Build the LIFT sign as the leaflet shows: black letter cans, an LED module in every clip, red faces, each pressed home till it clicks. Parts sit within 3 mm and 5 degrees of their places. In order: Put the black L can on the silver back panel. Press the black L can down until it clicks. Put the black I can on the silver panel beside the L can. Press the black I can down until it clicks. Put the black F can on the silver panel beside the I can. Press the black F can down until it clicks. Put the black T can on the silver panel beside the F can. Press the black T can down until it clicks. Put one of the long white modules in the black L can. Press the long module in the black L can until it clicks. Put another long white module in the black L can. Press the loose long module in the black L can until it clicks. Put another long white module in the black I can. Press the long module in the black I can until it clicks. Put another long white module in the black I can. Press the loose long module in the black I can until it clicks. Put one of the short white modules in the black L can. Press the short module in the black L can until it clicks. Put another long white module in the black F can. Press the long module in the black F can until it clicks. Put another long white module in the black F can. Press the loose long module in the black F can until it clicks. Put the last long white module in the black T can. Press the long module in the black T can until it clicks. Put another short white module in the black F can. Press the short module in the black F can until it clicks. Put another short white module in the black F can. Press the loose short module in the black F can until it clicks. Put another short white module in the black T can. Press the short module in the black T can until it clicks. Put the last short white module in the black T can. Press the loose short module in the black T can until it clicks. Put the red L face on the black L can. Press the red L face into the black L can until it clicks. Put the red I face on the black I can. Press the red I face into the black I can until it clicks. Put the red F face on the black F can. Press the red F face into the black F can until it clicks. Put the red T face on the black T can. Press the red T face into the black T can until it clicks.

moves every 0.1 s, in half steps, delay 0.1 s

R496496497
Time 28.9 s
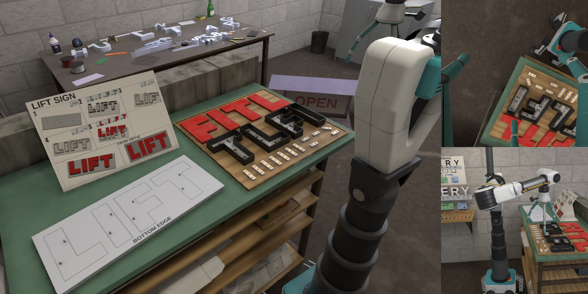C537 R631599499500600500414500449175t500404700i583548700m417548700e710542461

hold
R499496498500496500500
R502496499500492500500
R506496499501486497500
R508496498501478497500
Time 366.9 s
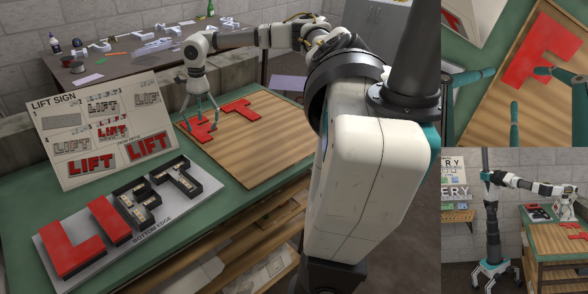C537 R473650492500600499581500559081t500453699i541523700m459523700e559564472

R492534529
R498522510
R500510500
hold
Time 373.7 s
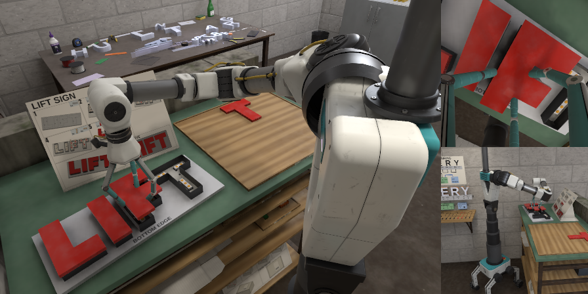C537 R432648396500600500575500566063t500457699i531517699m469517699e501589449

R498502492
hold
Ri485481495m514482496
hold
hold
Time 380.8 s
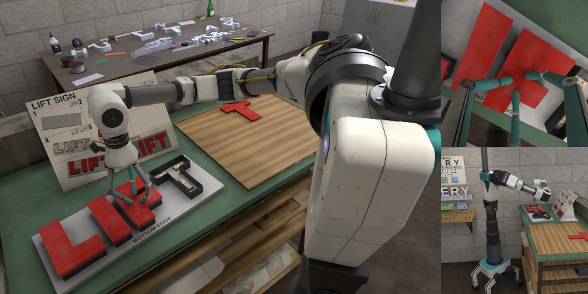C537 R430652396499600499575501566028t500490700i525515699m482513699e502590449

R507500505t500482500i491495501m498497501
R509482505500502500500t500481500i497501501m493503501
R518470518500508500500i505506501m488509501
R530468543500516500500t500489500i515511500m484511500
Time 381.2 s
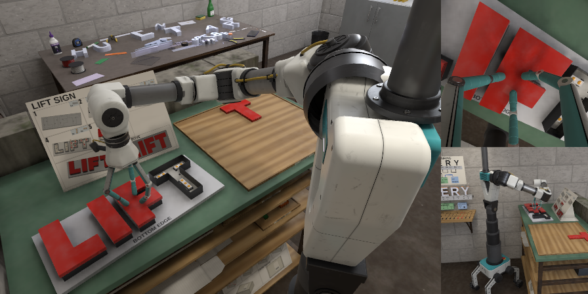C537 R431651398500600500576500566041t500467699i519511700m477511700e503589450

R544476572500524500500t500489501i519511500m485511500
R557490595500532500500t500490501i515508500m490507500
R564496609500536500500
R568496616500538500500
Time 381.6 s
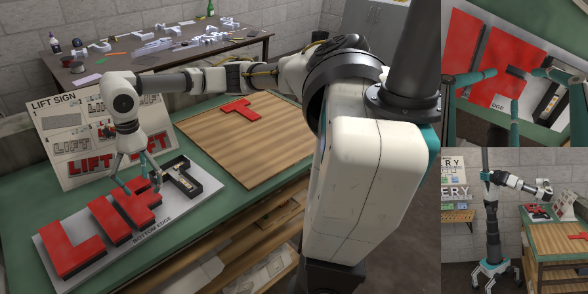C537 R438648411500600500584500554079t500454700i539523700m460523700e515586459

R569496618500538500500
R569496618500540500500
R569498618500540500500
R569498618499538498500
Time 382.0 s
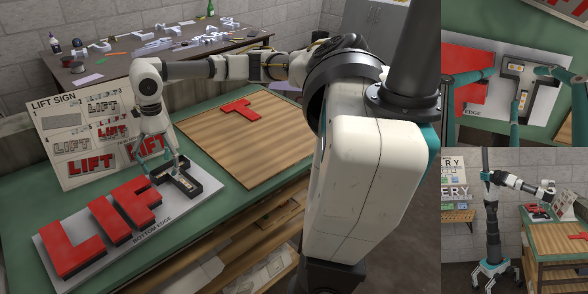C537 R449647432499600500595500533081t500453700i541523700m460523700e534580467

R567498619501538497500
R567496619502538499500
R569498618502540499500
R569496618500540500500
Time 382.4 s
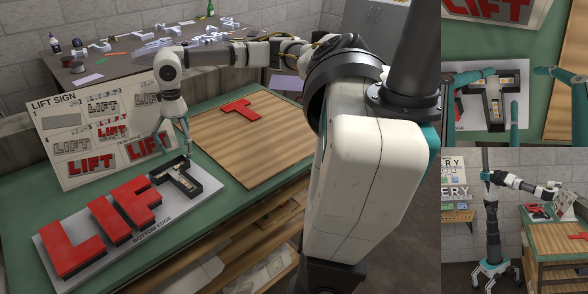C537 R461648453500600500599500510081t500453700i541523700m460523700e550571471

R569498618500540500500
R569498618500538500500
R569496618502538499500
R567496619503538501500
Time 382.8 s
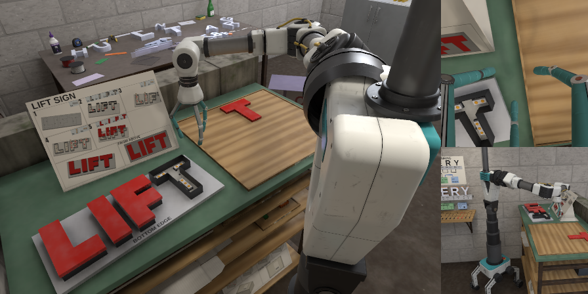C537 R472648474500600499599500486081t500453700i541523700m460523700e562563472

R567496619501540502500
R569498618500540500500
R569496618500540500500
R569498618502540499500
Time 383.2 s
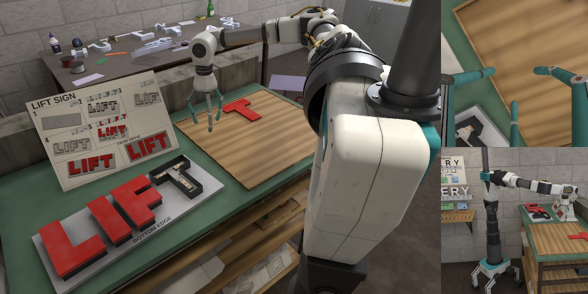C537 R484648495500600499593500463081t500453700i541523700m460523700e569556472

R569496618503538501500
R569498618502538499500
R569496618502538499500
R569496618502540499500
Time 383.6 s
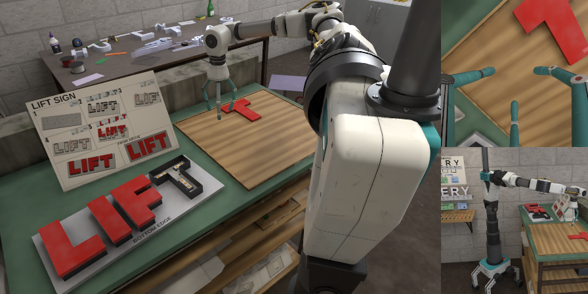C537 R495648516500600499582499443081t500453700i541523700m460523700e570554471

R568500616503540501500
R566506613503538501500
R557516599502534499500
R547530579502526499500
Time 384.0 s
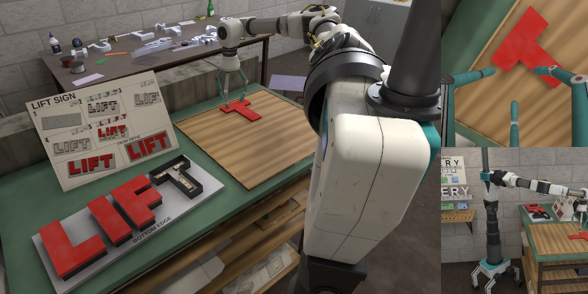C537 R506648537500600499566500425081t500453700i541523700m460523700e566559472

R533538550502518499500
R521534525
R511522508
R504510498
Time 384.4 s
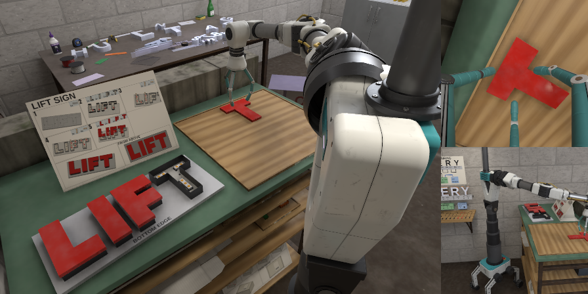C537 R512655546500600499558499419081t500453700i541523700m460523700e560565472

hold
hold
hold
hold
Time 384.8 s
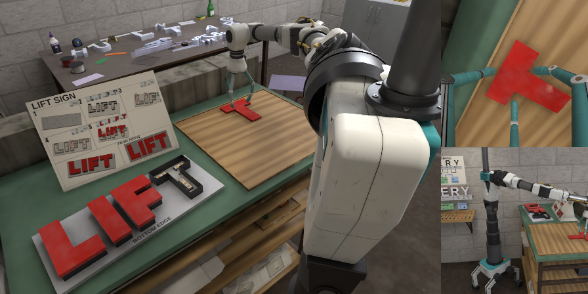C537 R512656547500600500558500419081t500453700i541523700m460523700e560565472

hold
hold
R504494494500502500500
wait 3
R502504495
R504512494
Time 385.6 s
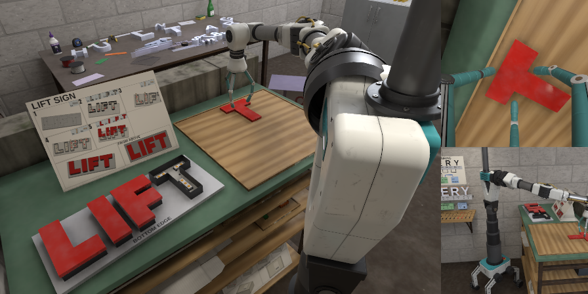C537 R512656546500600500558499418081t500453700i541523700m460523700e560565472

R503520492
R504522494
R502520495
R502518495
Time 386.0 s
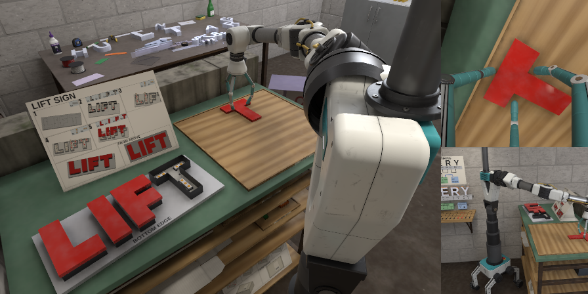C537 R512659546500600500558499418081t500453700i541523700m460523700e559567471

R502512495
hold
hold
R502498495
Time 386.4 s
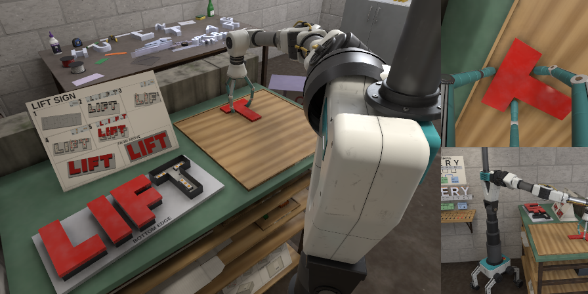C537 R512662546500600500558499418081t500453700i541523700m460523700e559568471

Rt500506500i495497500m505497500
Rt500511500i490495500m510494500
R502496495t500512500i489494500m511494500
Rt500501499i499500499m504497499
Rt500508498i492494498m510493498
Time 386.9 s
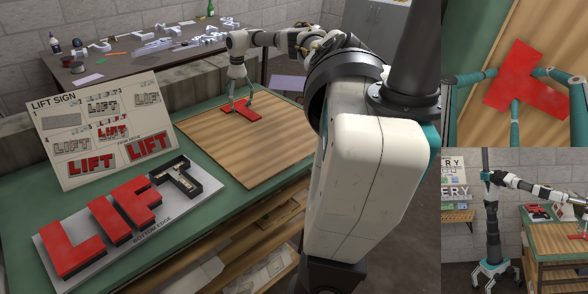C537 R512662546500600500558499418069t500459700i535521700m465521700e559568471

Rt500517496i482488495m519487495
Rt500524495i475483493m525483493
Ri478484494m521484494
Rt500525495i478482494m522482493
R503490496t500524495
R502484495i479481493m522481493
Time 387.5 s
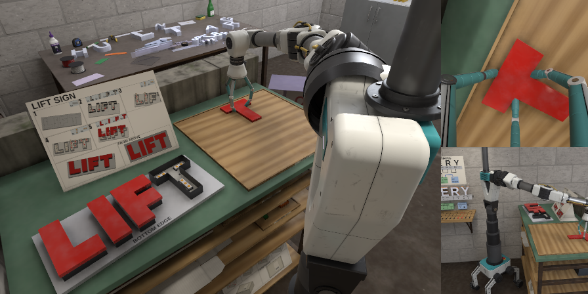C537 R512662546500600500558499418063t500460699i531520699m469520699e559568471

R504478494
R504476494i479480494m521481494
R504476494
R502480495i480480494m520480493
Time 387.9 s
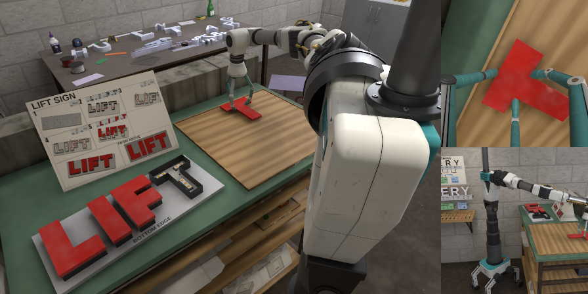C537 R512659546500600500558500418063t500459699i531520699m470520699e560566471

hold
hold
hold
Ri481480494m519480494
